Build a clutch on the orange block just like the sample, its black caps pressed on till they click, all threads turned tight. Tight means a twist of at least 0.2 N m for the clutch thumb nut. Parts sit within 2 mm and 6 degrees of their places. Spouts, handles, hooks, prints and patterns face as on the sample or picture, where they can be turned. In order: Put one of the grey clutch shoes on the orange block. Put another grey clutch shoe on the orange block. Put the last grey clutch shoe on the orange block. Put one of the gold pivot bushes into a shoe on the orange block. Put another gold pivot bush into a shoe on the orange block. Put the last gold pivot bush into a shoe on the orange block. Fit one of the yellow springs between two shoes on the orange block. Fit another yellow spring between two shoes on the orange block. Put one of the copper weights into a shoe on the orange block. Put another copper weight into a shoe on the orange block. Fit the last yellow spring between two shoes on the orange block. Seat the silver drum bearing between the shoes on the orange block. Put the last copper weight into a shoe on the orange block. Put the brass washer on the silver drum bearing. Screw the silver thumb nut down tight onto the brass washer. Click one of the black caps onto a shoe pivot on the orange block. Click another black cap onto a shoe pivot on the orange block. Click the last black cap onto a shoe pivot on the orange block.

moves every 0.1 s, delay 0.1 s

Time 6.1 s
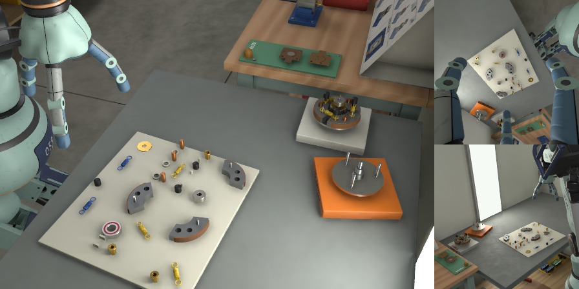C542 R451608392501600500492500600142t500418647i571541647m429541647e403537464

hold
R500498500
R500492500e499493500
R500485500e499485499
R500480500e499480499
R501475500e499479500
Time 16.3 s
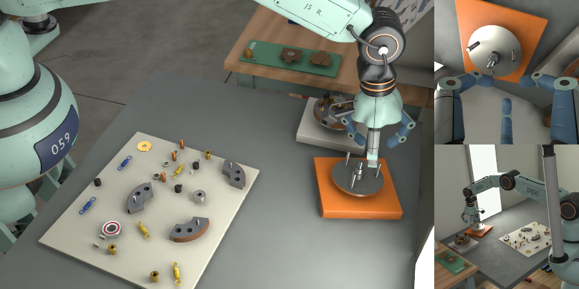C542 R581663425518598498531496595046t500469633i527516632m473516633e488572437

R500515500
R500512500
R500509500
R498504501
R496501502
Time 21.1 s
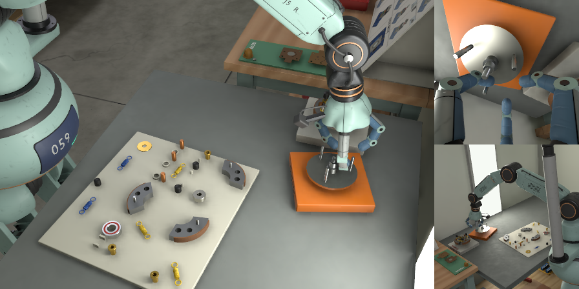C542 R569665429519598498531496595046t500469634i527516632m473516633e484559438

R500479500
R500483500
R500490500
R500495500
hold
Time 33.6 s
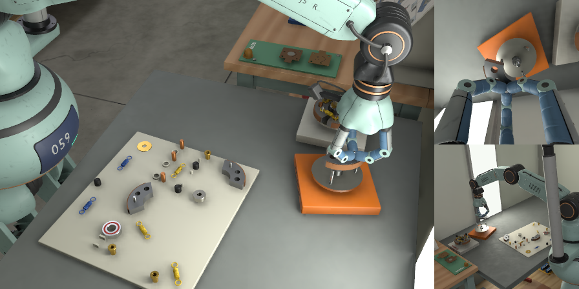C542 R567653412500600500587500549001t500492632i508504632m493504632e486569429

R501505500500500499500
hold
hold
R499500500
hold
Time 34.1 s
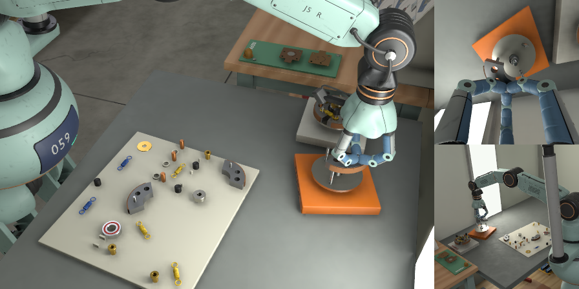C542 R568655412500600500587499549001t500492632i508504632m493504632e486569429

hold
hold
R500505500500501500500
R499510500
R499512500
R500511500
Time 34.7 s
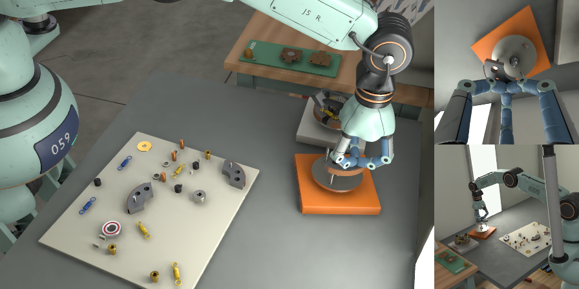C542 R568658412500600500588499548001t500492632i508504632m493504632e486570429

R500512500
R500514500
R500514500
R500512500
R500508500i490493492m511494491
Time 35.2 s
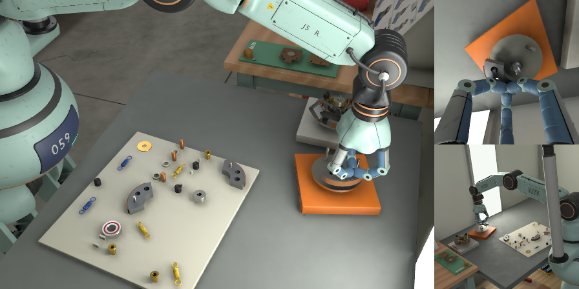C542 R568665412500600500588499548001t500492632i508504632m493504632e487575429

R500505500
R500502500
R500501500
hold
hold
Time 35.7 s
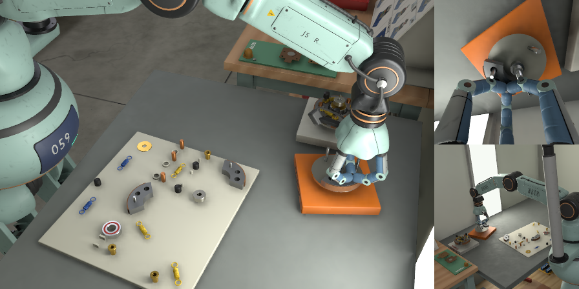C542 R568667412500600500588499548001t500492632i508504632m493504632e488576429

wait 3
Rt500504497i495496496m506497496
Rt500500499i499500500m501500500
Rt500498500i502501500m498501500
Rt500496500i503502500m496502500
Ri503502500
hold
Rt500498500m498501500
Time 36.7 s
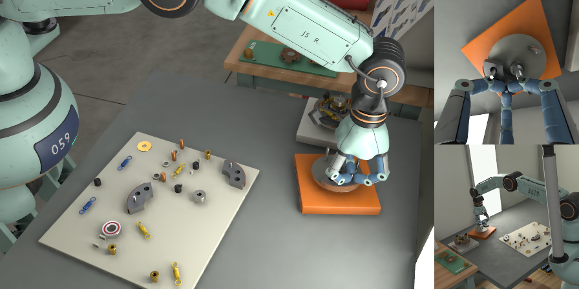C542 R568667412500600500588499548009t500488632i511506632m490506632e488576429

Ri501501500
Rt500499501
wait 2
R500494500t500499500i501501500m499501500
R499486500t500498500
R498477500
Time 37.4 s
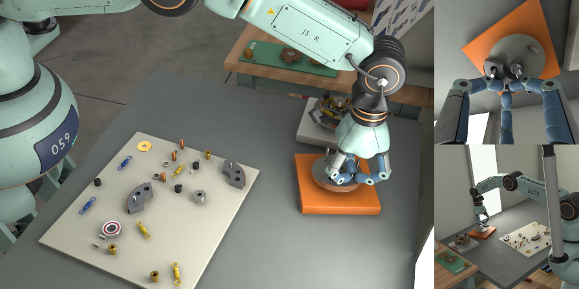C542 R568665412501600500588499548013t500485632i513507632m488507632e487573429

R493473499500501500500
R477479498500504500500
R459487498500509501500
R449492498500515501500
R446495497500521500500
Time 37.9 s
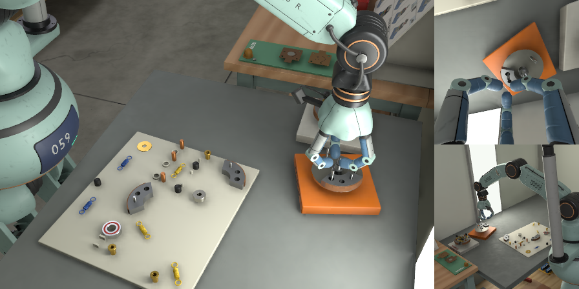C542 R553655411501600500593499536015t500484632i513508632m487508632e478551429

R445498497501526500500
R445500497501529501500
R446501497500530502500
R445502497500531501500
R445502497500530501500
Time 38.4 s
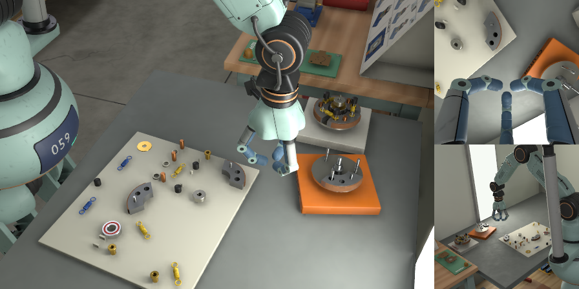C542 R523655409501600500599499483015t500484632i513508632m487508632e464531427

R446503497500530501500
R446505497500531501500
R447506497500530501500
R447507497501530501500
R447508497501530501500
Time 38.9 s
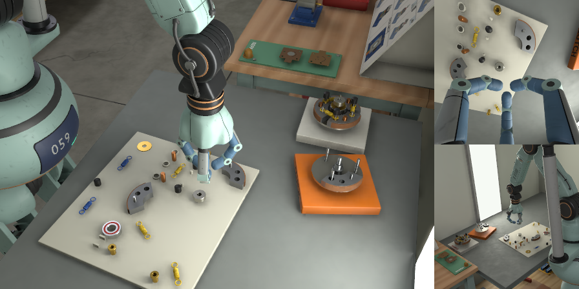C542 R494658406501600500574499432015t500484632i513508632m487508632e452521425

R449511497500531501500
R452513498500530501500
R458515498500530500500
R465516498500529500500
R474517498500525501500
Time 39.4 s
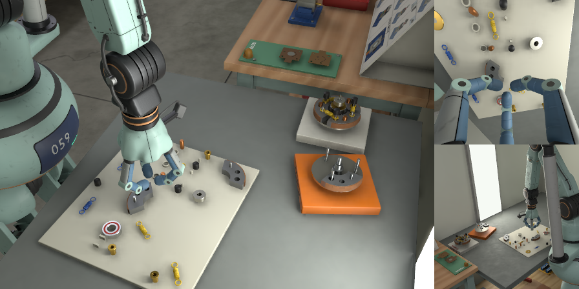C542 R470665404501600500526500403015t500484632i513508632m487508632e447520420

R481518499500520501500
R490515500499513500500
R495511500499508500500
R498506500
hold
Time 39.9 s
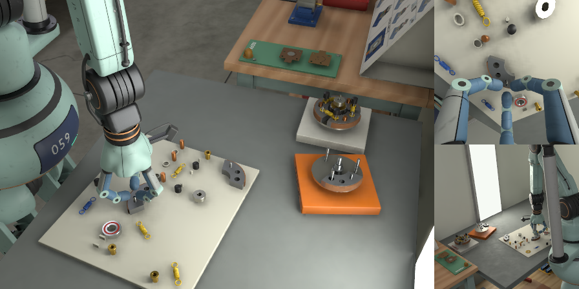C542 R464672404501600499503499400015t500484632i513508632m487508632e451524416

hold
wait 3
R501503500500501500500
R501506500
R501507500500501500500
R500507500
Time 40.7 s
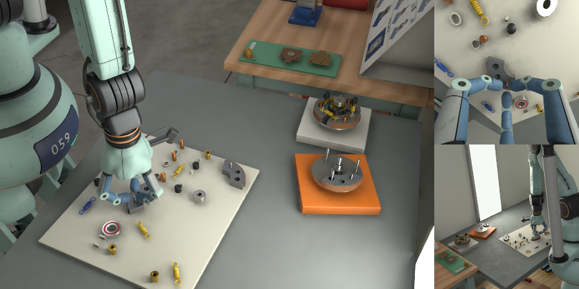C542 R465674404501600499502499400015t500484632i513508632m487508632e452526415

R500506500
R500504500
R500502500
hold
hold
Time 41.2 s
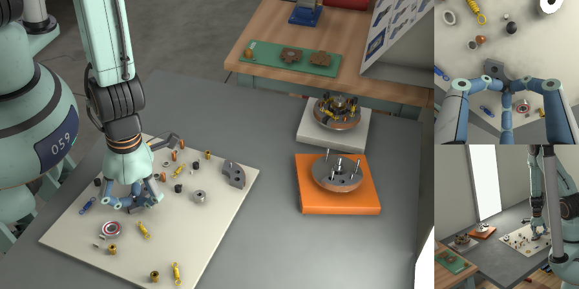C542 R465676404501600499502499400015t500484632i513508632m487508632e454528414

Rt500505500i496498500m504498500
hold
Rt500505500i496498500
Rt500505500i496497500m504497500
Rt500505500i496497500m504497500
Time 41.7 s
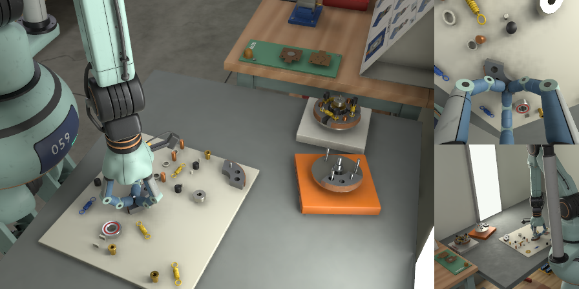C542 R465676404501600499502499400006t500489633i509506632m491506632e454528414

Rt500499500i496497500m501499500
Rt500502498i498499498m502498498
Rt500505496i493496494m507496494
Rt500510493i490494490m511494490
Ri489494490m512493490
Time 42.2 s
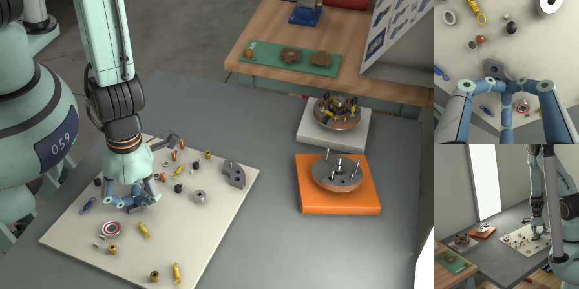C542 R465676404501600499502499400002t500491632i507504632m492505632e454528414

Ri490494491m511493491
hold
hold
R500494500
R500486500
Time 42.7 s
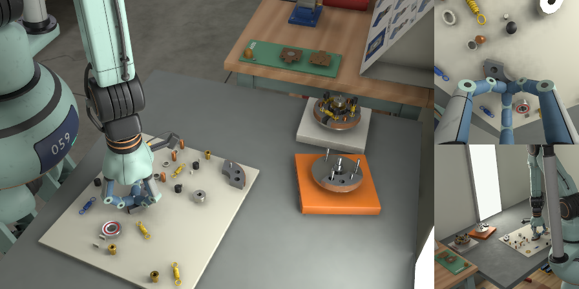C542 R465675404501600499502499400001t500491632i507504631m492505632e453527414

R502477501
R505471501
R518469503
R533471505
R544477506
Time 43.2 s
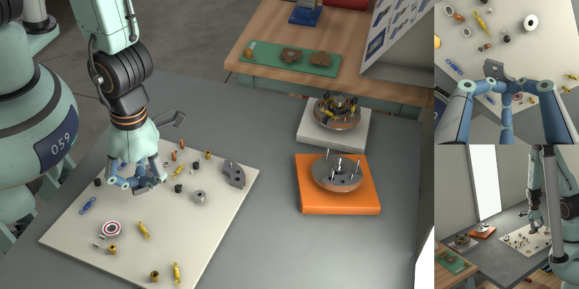C542 R472660405501600499502499400001t500491632i507504631m492505632e445517423

R549483507501501500500
R552487508
R553490508
R552493508
R552494508
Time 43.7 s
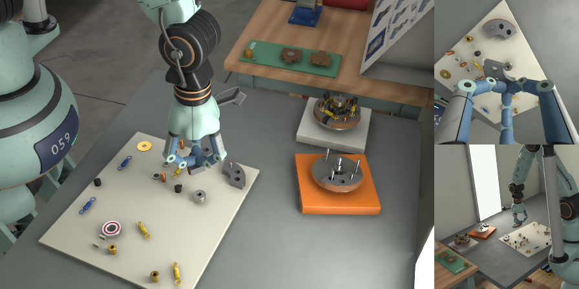C542 R500654410500600500501500400001t500491632i507504631m492505632e452521429

R553495508500501499500
R553497508
R552499508
R552500508
R552500508
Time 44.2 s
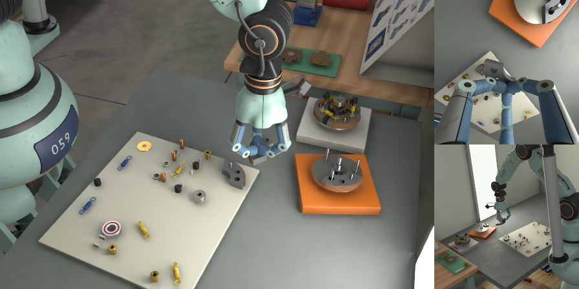C542 R528652415500600500500500400001t500491632i507504631m492505632e465532431

R549502507500501499500
R543503506
R538504506
R530505505
R523507504
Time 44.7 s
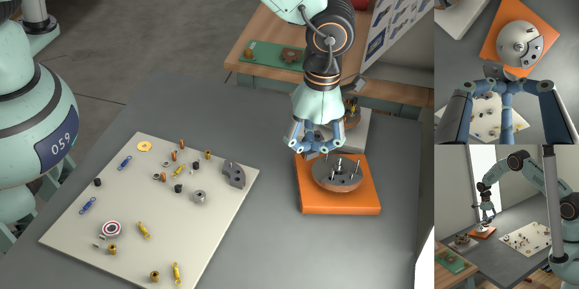C542 R550654419501600500499500400001t500491632i507504631m492505632e477546433

R513509502
R505509500
hold
R500501500
hold
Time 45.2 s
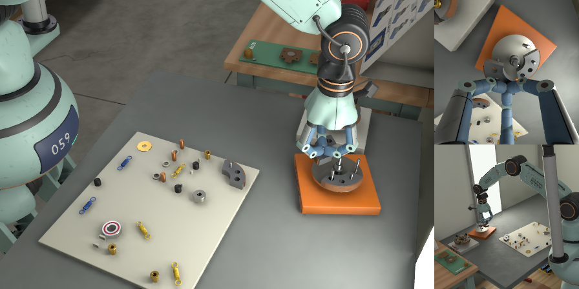C542 R554657420501600500499500400001t500491632i507504631m492505632e479551433

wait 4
R500501500501502501500
R501504500
R501507500
R500509500500501501500
R500512500
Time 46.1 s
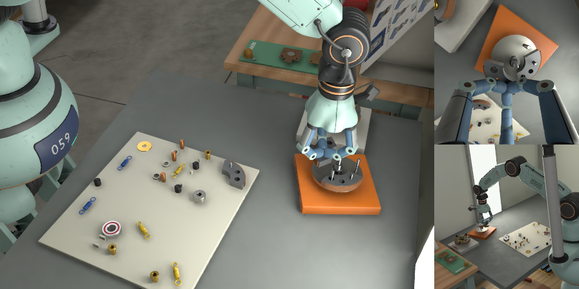C542 R554659420500600501497501400001t500491632i507504631m492505632e481553433

R500514500500500500500
R500514500
R500512500
R500508500
R500505500
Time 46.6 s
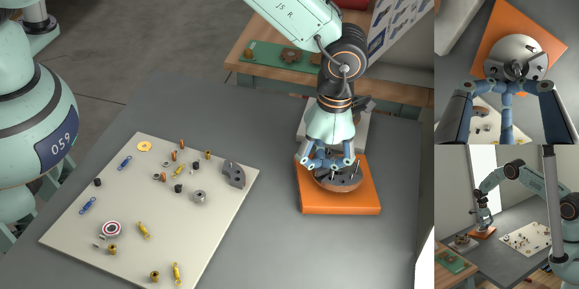C542 R554666420500600501496501400001t500491632i507504631m492505632e482557432

hold
R500501500
hold
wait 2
Ri490495492m510492491
hold
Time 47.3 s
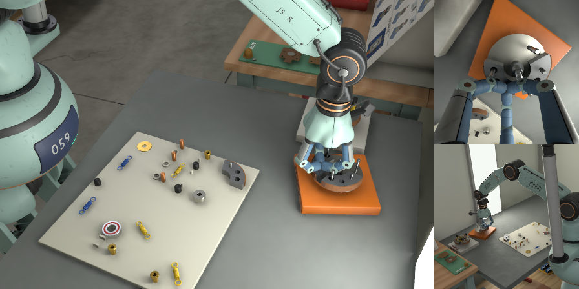C542 R554667420500600501496501400001t500491632i507504631m492505632e483558432

hold
Rt500504497i495497496m505496496
Rt500501500i500499500m501500500
Rt500498500i502501500m498501500
Rt500496500i504502500m496502500
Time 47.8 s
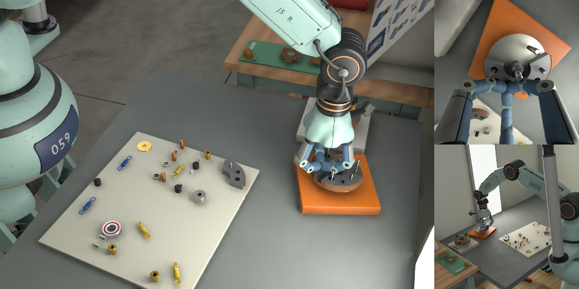C542 R554667420500600501496501400002t500491632i507504632m492505632e483558432

R500501500t500496499
hold
Rt500498500i502501500
Rt500499501i502501501
Rm499501501
hold
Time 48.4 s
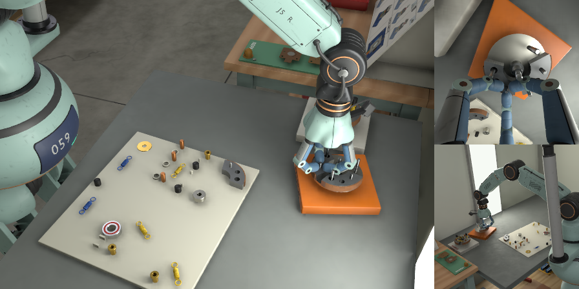C542 R554667420500600501496501400012t500486632i512507632m488507632e483558432

hold
R500493500t500499500i501501500m499501500
R499486500
R497477501
R491473502500502500500
R475479505500509500500
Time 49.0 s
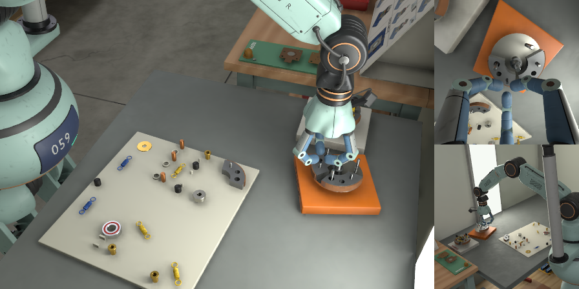C542 R552659420500600501495501400014t500485633i513508632m487508632e479551433

R458488509500517500500
R449496511500525500500
R447502512500530501500
R449509511500531501500
R451514510500531501500
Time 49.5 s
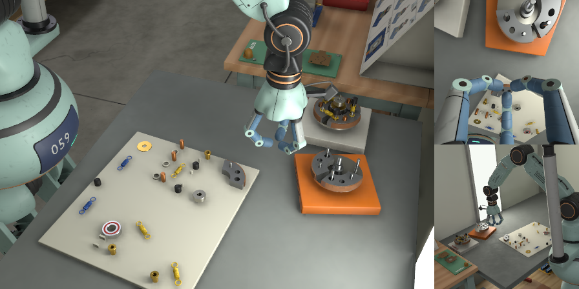C542 R527658425501600500451501413014t500485633i513508632m487508632e467532435

R459518509500531501500
R468521507500531501500
R478523505500531501500
R487522503499529500500
R494517501499522500500
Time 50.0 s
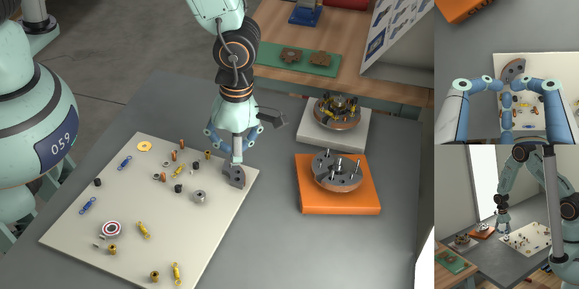C542 R511669428501600500412500453014t500485633i513508632m487508632e466532435

R498512501500514500500
R499506500500507500500
hold
R500500500
hold
hold
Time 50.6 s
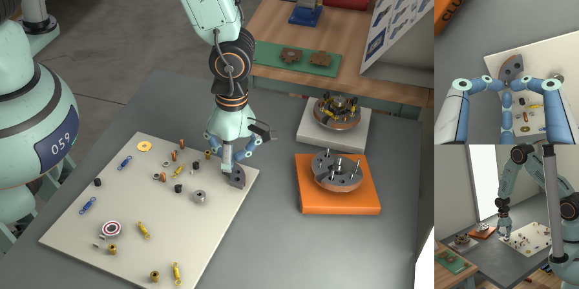C542 R510672428501600500406500465014t500485633i513508632m487508632e468534435

hold
R500503500500501500500
R501506500
R501508500500501500500
R500507500
R500505500
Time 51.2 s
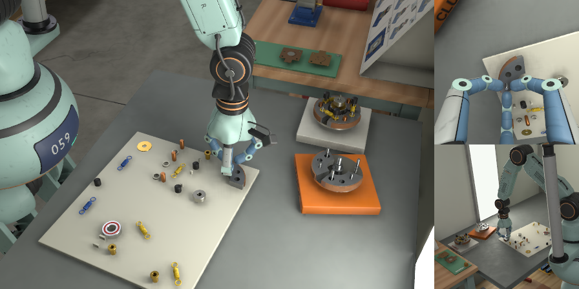C542 R511675428500600500406500466014t500485633i513508632m487508632e470536435

R500504500
hold
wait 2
Rt500505500i496497500m504497500
hold
Rt500505500m504497500
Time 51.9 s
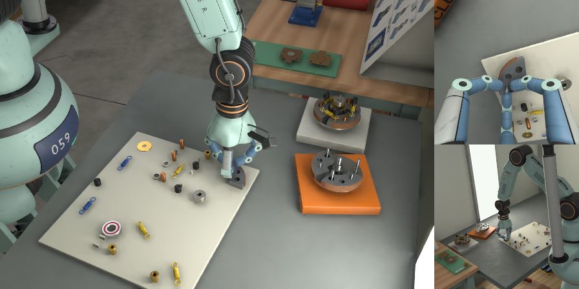C542 R511676428501600500406500466011t500487633i512507632m488507633e470536435

Rt500505500i496498500m504497500
Rt500505500i496498500m504498500
Rt500500499i499500500m501500500
Rt500503497i495497496m505497496
Rt500506494i491494491m509494491
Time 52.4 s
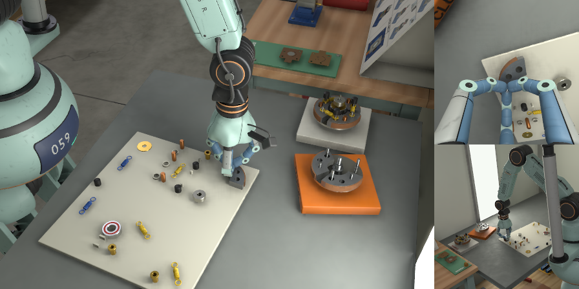C542 R511676428501600500406500466003t500491633i508505633m492505633e470536435

Rt500509493i488493489m512493489
Rt500508494i489494491
Rm511494492
hold
hold
R500493500m511494491
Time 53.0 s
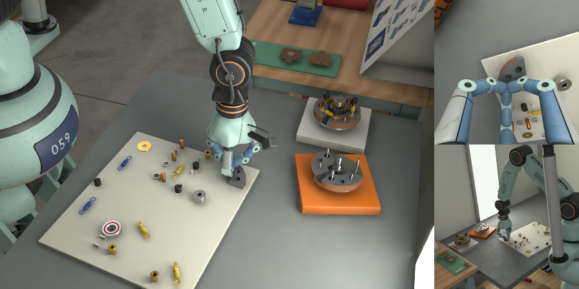C542 R511676428500600500406500466001t500492631i508504631m492504632e470537435

R500485500
R501476500
R505469500
R518465500500498500500
R532467499500497501500
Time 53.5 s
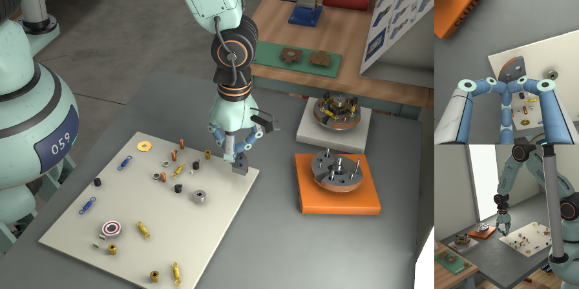C542 R514663428501600500406501465001t500492631i508504631m492504632e464529436

R544473499500497501500
R550480499500497500500
R553487499500496500500
R554491499500496499500
R554495498500496499500
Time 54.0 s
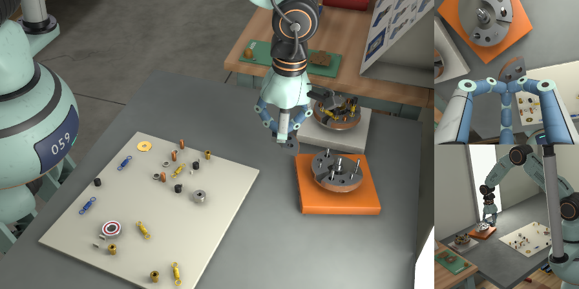C542 R540652428500600500409500459001t500492631i508504631m492504632e472538437

R552498498500496499500
R546502499500496499500
R540504499500496499500
R532506499500496499500
R525508500
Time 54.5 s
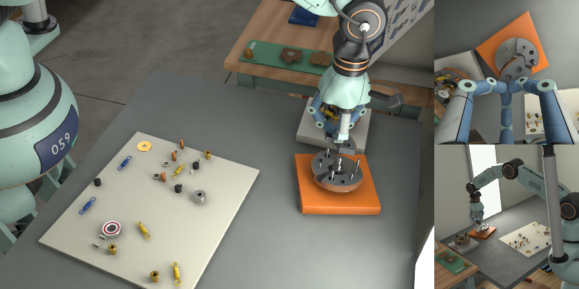C542 R564653428500600500412500452001t500492631i508504631m492504632e484558437

R515509500500499499500
R506509500
R501505499
hold
hold
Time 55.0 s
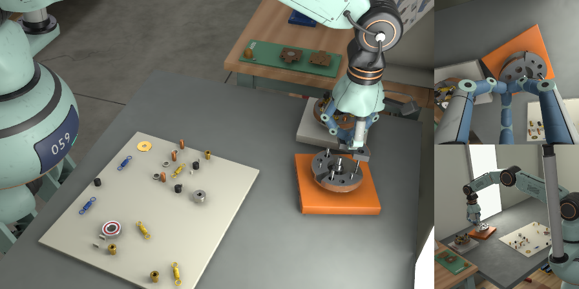C542 R567657428500600500413500451001t500492631i508504631m492504632e486565437

hold
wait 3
R500502501499501501500
R501505501498502501500
R501508501
R500509500
